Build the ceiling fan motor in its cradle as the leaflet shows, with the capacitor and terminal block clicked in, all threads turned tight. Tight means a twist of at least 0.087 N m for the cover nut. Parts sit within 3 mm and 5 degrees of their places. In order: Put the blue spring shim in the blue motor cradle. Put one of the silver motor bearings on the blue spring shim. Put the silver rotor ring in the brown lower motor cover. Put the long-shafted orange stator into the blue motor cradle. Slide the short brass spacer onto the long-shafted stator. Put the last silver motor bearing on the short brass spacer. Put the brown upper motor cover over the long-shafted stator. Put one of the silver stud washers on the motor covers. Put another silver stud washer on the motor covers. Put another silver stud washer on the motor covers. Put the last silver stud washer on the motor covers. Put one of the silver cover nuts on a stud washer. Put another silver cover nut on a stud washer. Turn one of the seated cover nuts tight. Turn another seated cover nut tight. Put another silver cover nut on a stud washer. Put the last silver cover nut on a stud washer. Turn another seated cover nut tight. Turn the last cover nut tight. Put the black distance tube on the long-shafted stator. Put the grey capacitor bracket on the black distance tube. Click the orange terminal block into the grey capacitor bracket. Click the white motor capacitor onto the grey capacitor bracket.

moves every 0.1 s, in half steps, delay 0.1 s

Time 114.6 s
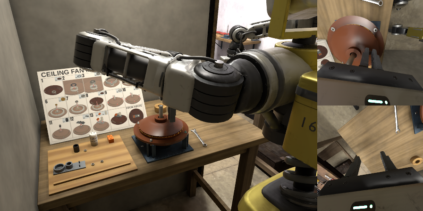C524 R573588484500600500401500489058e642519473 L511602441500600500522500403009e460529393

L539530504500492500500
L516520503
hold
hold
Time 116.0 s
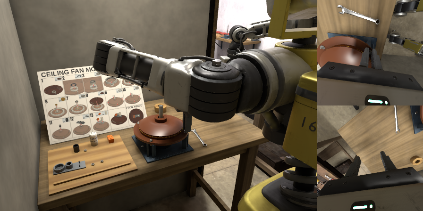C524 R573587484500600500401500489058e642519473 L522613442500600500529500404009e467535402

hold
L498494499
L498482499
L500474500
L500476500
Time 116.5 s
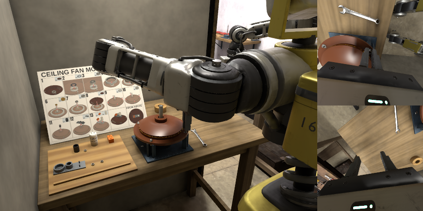C524 R572588484500600500401500489058e642519473 L522611442500600500529500404009e467534402

L500484500
hold
hold
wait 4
L502516501
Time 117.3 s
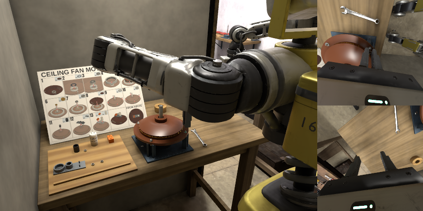C524 R572587484500600500401500489058e642519473 L522608442500600500529500404009e466532402

L502530501e503510505
L500530500e505510506
L500518500
L500510500
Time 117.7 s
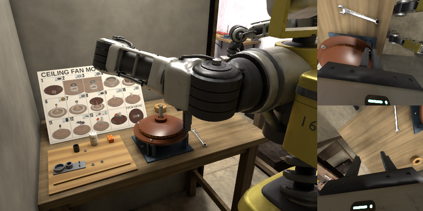C524 R572588484500600500401500489058e642518473 L522613442500600500529500404009e467534403

L502502501501500498500
hold
hold
L501502498503548499500
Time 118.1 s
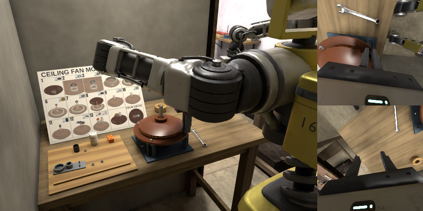C524 R572587484500600500401500489058e642519473 L522614442500600500529500404009e467535402

L501502496503598499500
L501502496500618500500
L499502496500620500500
L499502496500620500500e502492501
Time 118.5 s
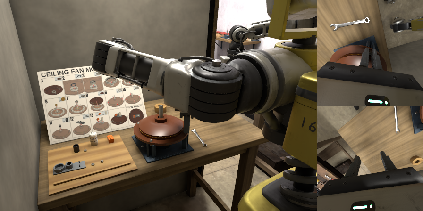C524 R572587484500600500401500489058e642519473 L522614442500600500474500404009e466535402

L499502496500612500504
L499504497500572500500
L498504499500528500500
hold
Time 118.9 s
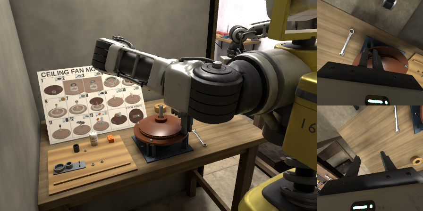C524 R573588484500600500401500489058e642519473 L522614441501600500415500447013e466534402

hold
hold
L500474500
L496448499500494500500
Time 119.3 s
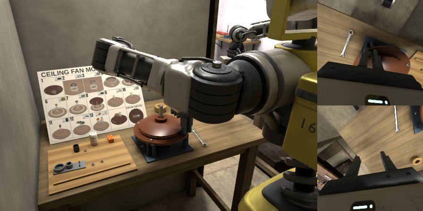C524 R572588484500600500401500489058e642519473 L522614441500600500414500448013e466534402

L479446493500468500500
L459458489500442500500
L448474486500426500500
L446488485498420499500e471488457
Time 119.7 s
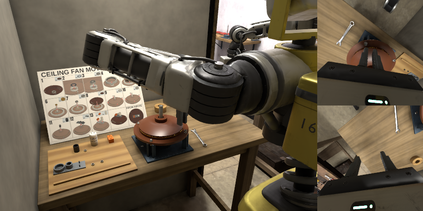C524 R572588484500600500401500489058e642519473 L514603439500600501439501421013e461528394

L444496484498420499500e475490459
L444500484500420500500
L446502485500420500500
L446502485500418500503
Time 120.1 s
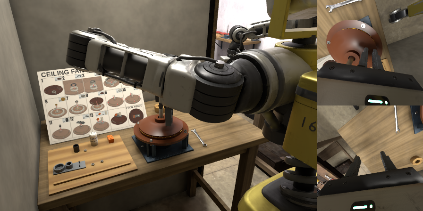C524 R573588484500600500401500489058e642519473 L504603436501600500487500401013e457527387

L446506485499418502500
L446512485499420502500e486502464
L446516485500420500500e487502462
L448518486500420500500
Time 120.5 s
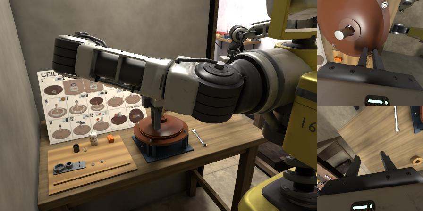C524 R573588484500600500401500489058e642519473 L492605433500600500545500411016e452528378

L448520486498420499500
L448522486500420500500
L450522486500420500500
L450522486500418500503
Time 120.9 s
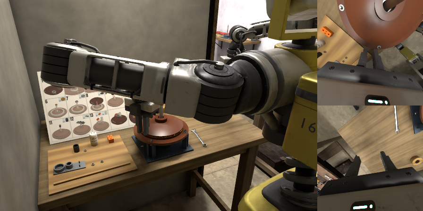C524 R572587484500600500401500489058e642519473 L481609430500600500588500452016e450530370

L448524486500418500500e494508473
L448524484500420500500e496506478
L450522486500420500500
L450524486500420500500
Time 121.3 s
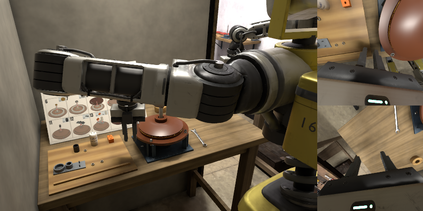C524 R573588484500600500401500489058e642519473 L469615426501600500598499518019e448533362

L450524486499420502500
L450526486498420499500
L452526487500420500500
L452526485500418500500e498508485
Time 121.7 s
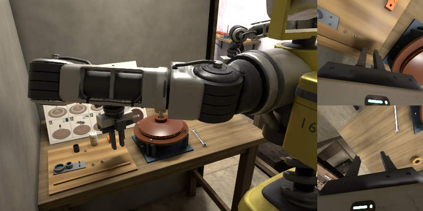C524 R572588484500600500401500489058e642519473 L458620423501600500571499571019e447536358

L450524486500418500500e499504489
L452524487500422500500
L459522489499434502500
L469516492500448500500
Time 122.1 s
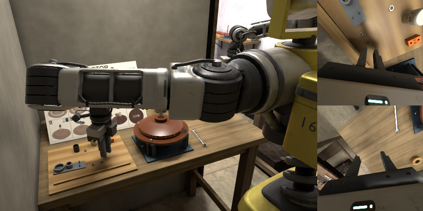C524 R572588484500600500401500489058e642519473 L449625421501600500527499596019e447537356

L483508495500472500500
hold
L500500500
L500500500500500500500
hold
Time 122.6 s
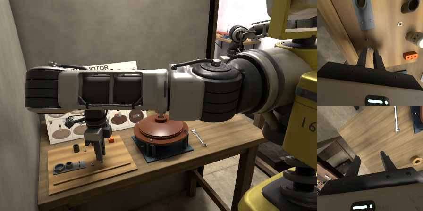C524 R572588484500600500401500489058e642519473 L446626420501600500509500600019e447538355

hold
L497510501500504500500
L493522502499506502500
L496526501499506502500
L498522499
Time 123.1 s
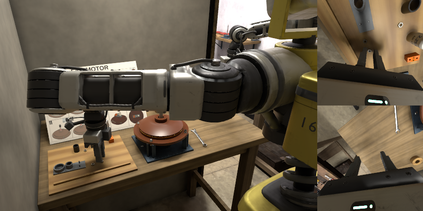C524 R572588484500600500401500489058e642519473 L445629420500600500512500599019e447539356

L500512500
hold
hold
L500500500500500500488
hold
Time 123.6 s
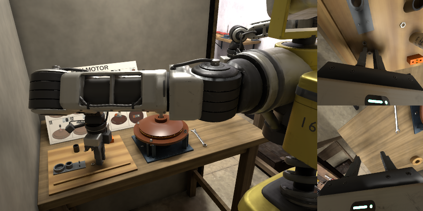C524 R572588484500600500401500489058e642519473 L445632420500600500513500599019e447540358

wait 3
L500500500500500500497
hold
hold
R485498487500514500496 L501472503500498500500
R465496470500532500489 L508448513500496500500
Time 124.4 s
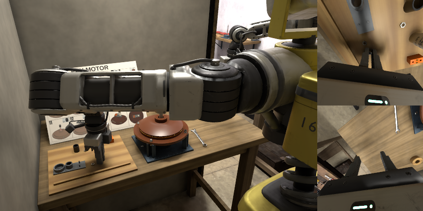C524 R571587483500600500400500493054e641518473 L445630420500600500512500599009e447540357

R444508451500552500500 L531444541501488498500
R429526440500566500493e425486512 L552452567498480499500e505478556
R422536436500574500500e408490511 L565458581498476499500e510478574
R422536434499576502493e406492506 L566460584500476500500e517480579
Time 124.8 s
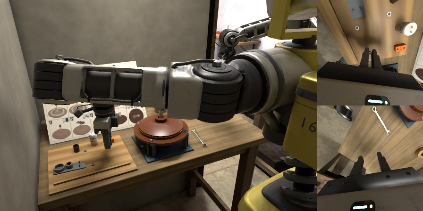C524 R559591473501600500405501531040e631516475 L453620430500600500502500600009e448537362

R420536433499576502500 L567460582500476500500
R420536433499576502493 L566460584500474500500
R420536433499576502500 L564462583500474500500
R422536434499576502493 L561464578501476498500
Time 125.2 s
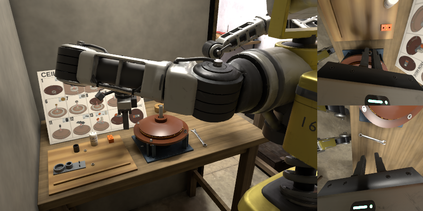C524 R542599459500600500436500577026e610516475 L467611448500600500483500599009e452533379

R424538434500576500500 L548482561501482498500
R426538435500574500497e404512466 L532500539500488500500
R441530448499560502500 L515506519
R459522464499542502500 L505502506
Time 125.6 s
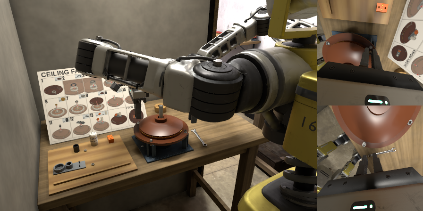C524 R526607445501600500484500599016e588519470 L476608460500600499471501596009e459532392

R480512483500522500500
R493504496
hold
R500500500499500502500
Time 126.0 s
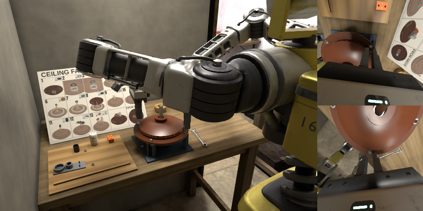C524 R522609441501600500498500600016e581521467 L476608460500600500471500596009e460532393

R500500500
hold
hold
R501512503 L492516500
R501524503 L486530498
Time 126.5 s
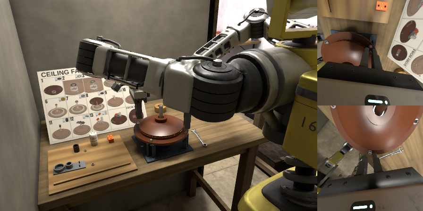C524 R522609441500600500499500600016e581521467 L476608460500600500471500596009e459532393

R499528502 L490530497
R500522500 L496520499
R500514500
hold
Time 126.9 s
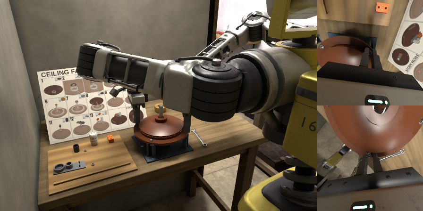C524 R522614442500600500499500600016e580524467 L474614459501600499471501596009e459535393

R500500500 L499502502
hold
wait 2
R500500500500538500491 L499502504502548501500
R499500497500578500500 L499502504502598501500
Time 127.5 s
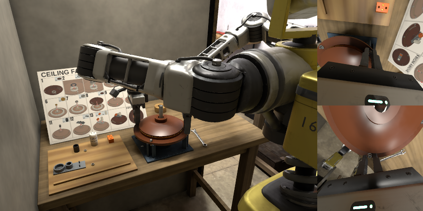C524 R523614442500600500498500600016e580524467 L474614459500600500471501596009e459535393

R499500497501594498500 L500502506500618500500e503500503
R499500497500594500500e489484488 L500502506500618500500
R497500497500594500497 L500502506502618501500
R496500499500580500503 L501502504502604501504
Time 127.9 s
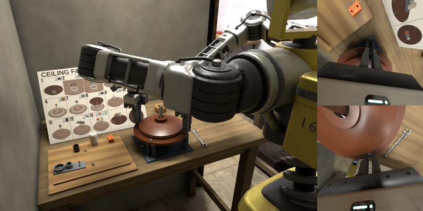C524 R522614441500600500557500582010e579522465 L475614460500600499547500588009e460536393

R500500500500506500500 L499504502500522500500
R503500503500428500500 L498504499500434500500
R503500503500390500500 L499502497500390500500
R501500504500382500500 L499500497500382500500
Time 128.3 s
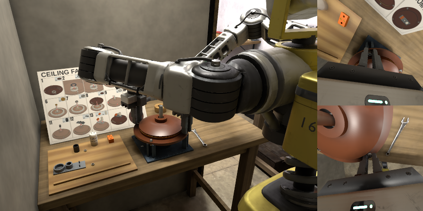C524 R522614441500600500563500577013e579521465 L474615460500600500563500578013e460537394

R501502504500380500500e506512506 L499500496500382500500e497488501
R501500504500396500494 L499500496500396500494
R500500500500478500500 L501498498500478500500
R501500498500566500500 L499500504500566500500
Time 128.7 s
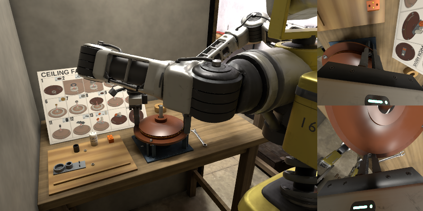C524 R522615442500600500485500599011e580524467 L474615459500600500485500599009e459535393

R499500496500610500500 L501500504500610500500
R499500496500620500496 L501500504500618500497
R499500496500620500504 L503500505500620500500
R499500497500602500510e486480485 L503500503502604501504
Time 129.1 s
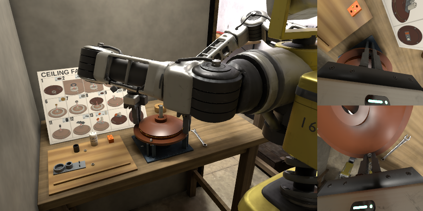C524 R522615441500600500548500588010e579522466 L474615460500600500547500588009e460537393

R500500500500522500503 L500500500502522501500
R499498502500434500500 L499500497500434500500
R503500503500390500500e506514508 L499500497500390500500e500490500
R503500505500382500500 L499500497500380500500
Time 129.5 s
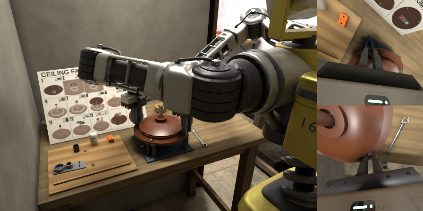C524 R522614441500600500563500577013e578521465 L474615460500600500563500578013e460537393

R501500504500380500500 L499498496500380500500
R499500504500396500494 L499500496500398500494
R499500502500478500500 L501500498500478500500
R501500498500566500500 L499500502500566500500
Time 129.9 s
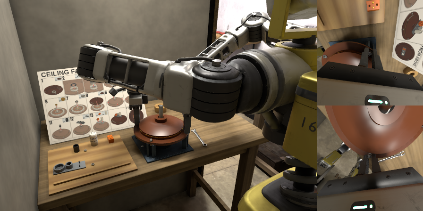C524 R522614442500600500485500599010e580524467 L474614460500600500485500599009e459536393

R499500496500610500500 L501500504498610499500
R499500496500620500497 L501500504500618500497e503504505
R497500497500620500497 L503500503500620500500
R497500497500602500504 L501500503500604500504
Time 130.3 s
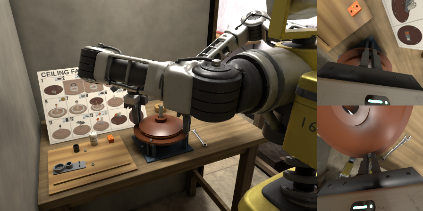C524 R522614441500600500548500588010e579522466 L474614460500600500547500588009e460537393

R500500500500522500500 L500500500500522500500
R501500503500434500500 L499500497500434500500
R503500503500390500500e508512509 L499500497500390500500e500490500
R503500503500382500500 L499500497500382500500
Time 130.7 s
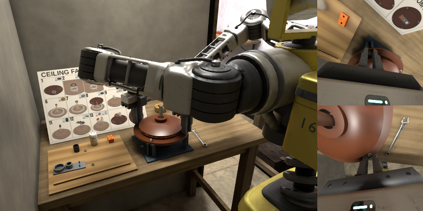C524 R522614441500600500555500584014e579522466 L474615460500600500554500584013e460536393

R501500504500380500500 L499500496500380500500
R501500504500396500493 L499500496500396500494
R500500500500478500500 L500500500500478500500
R501500498500566500500 L499500502500566500500
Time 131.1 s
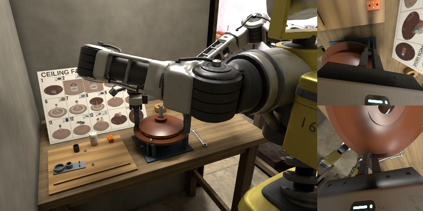C524 R522614442500600500485500599010e581525467 L474615460500600500485500599010e459536393

R499500496500610500500e487480488 L501500504500610500500
R499500496500620500500 L501500504500618500497
R497500495500620500500 L503500505500620500500
R497500497500612500500 L503500503500612500500
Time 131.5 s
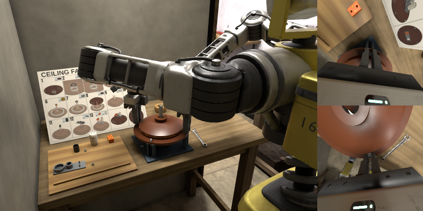C524 R522614441500600500548500588009e579522466 L474615460500600500547500588009e460537393

R499500497500570500500 L501500503500570500500
R500500500500526500500 L500500500500526500500
R500500500
hold
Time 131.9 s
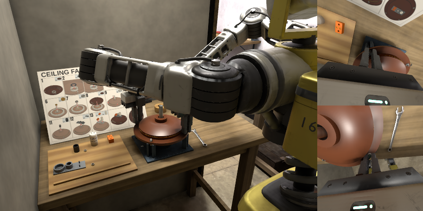C524 R522614441500600500586500551009e578520464 L475615461500600500586500552009e460538394

R500500500500490500504 L500500500500492500504
R502500501500450500500e500502500 L498500499500452500500e500490500
R503500503500408500500 L497500497500406500500
R503500505500386500500 L497500497500386500500
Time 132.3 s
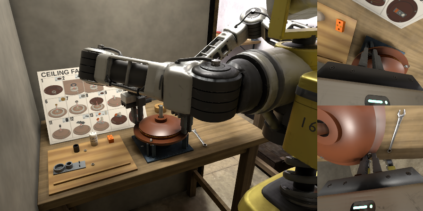C524 R522614441500600500571500571013e578521465 L474615460500600500571500570013e460537394

R501500504500382500500 L499500496500382500500
R501500504500380500500 L499500496500380500500
R501500504500398500494 L499500496500396500494
R500500500500478500500 L500500500500478500500
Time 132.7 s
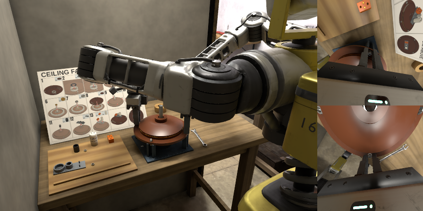C524 R523614442500600500503500600013e580524467 L474615460500600500502500600013e459536393

R499500496500566500500 L501500503500566500500
R499500496500610500500 L501500504500610500500e504500508
R499500496500620500497 L501500504500620500500
R497500495500620500500e489482488 L503500505500620500497
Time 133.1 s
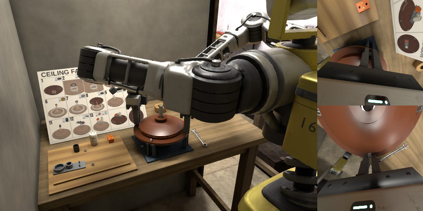C524 R522614442500600500527500596009e580523467 L474615460500600500527500596009e460536393

R497500497500602500504 L503500503500604500504
R501500498500520500500 L500500500500522500500
R501500503500434500500 L499500497500434500500
R503500505500390500500 L497500497500390500500
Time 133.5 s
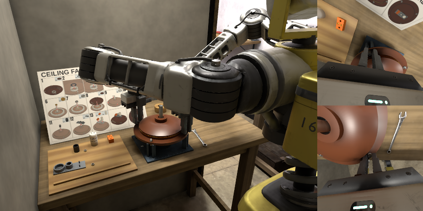C524 R522614441500600501576499565013e578521465 L475615461500600500576500565013e460537394

R501500504500382500500e510512509 L499500497500380500500
R501500504500382500500 L499500496500380500500
R501500504500396500494 L499500496500396500494
R500500500500478500500 L501500498500478500500e501492503
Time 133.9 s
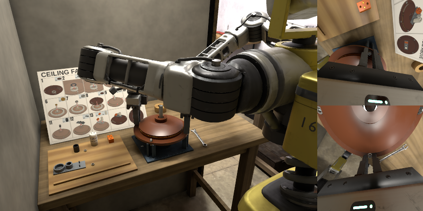C524 R522614442500600500493500600013e581525467 L474615460500600500493500600013e459536393

R501500496500566500500 L499500502500566500500
R499500496500610500500 L501500504500610500500
R499500496500618500497e489482488 L501500504500620500497
R497500495500620500500 L503498503500620500500
